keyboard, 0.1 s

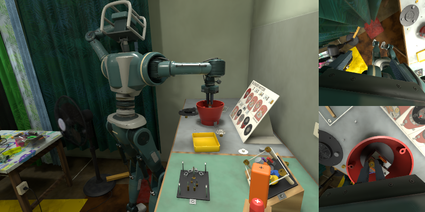R 320 400 1247, -1 100 0, 67 0 -74, 17. L -214 19 1500, 0 100 0, 69 0 -73, 110. Base. Camera 541, -2 30 95, 100 8 0

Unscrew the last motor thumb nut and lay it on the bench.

R> q8 x9
